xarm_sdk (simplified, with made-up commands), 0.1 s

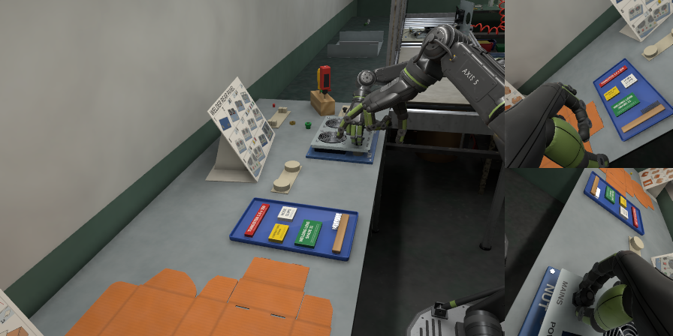R 497 -282 71, -2 0 -100, 18 98 0, 19, tips 14 28 125, 24 63 126, 6 62 125, -10 40 66, -21 39 59. L 404 266 329, -1 -1 -100, -100 1 1, 61, tips 14 -6 125, 19 -31 88, 4 -132 119, -9 -33 68, -19 -34 62. Base. Camera 373 1095 690, 33 -82 -47, -94 -34 -7
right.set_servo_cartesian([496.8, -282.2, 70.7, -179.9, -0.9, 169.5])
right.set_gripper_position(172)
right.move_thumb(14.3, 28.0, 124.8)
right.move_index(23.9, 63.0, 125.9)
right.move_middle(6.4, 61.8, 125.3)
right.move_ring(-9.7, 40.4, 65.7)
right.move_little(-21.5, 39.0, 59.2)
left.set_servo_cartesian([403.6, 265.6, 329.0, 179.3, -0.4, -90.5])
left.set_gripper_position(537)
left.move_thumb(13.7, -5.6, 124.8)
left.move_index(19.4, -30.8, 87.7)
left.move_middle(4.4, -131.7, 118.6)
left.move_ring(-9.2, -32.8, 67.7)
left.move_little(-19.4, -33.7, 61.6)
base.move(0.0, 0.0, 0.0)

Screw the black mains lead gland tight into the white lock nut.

right.set_servo_cartesian([496.5, -282.4, 69.4, -179.9, -0.9, 169.5])
right.set_gripper_position(26)
right.move_thumb(19.5, 66.7, 107.1)
right.move_index(20.6, 41.9, 118.0)
right.move_middle(5.5, 45.3, 117.0)
right.move_ring(-9.7, 40.4, 63.0)
right.move_little(-20.5, 40.0, 56.2)
left.set_servo_cartesian([403.3, 265.6, 329.2, 179.3, -0.4, -90.5])
left.set_gripper_position(539)
left.move_thumb(13.8, -5.3, 124.8)
left.move_index(19.4, -30.8, 87.6)
left.move_ring(-9.7, -32.6, 67.1)
left.move_little(-18.4, -33.8, 62.1)
base.move(-0.1, 0.0, 0.0)
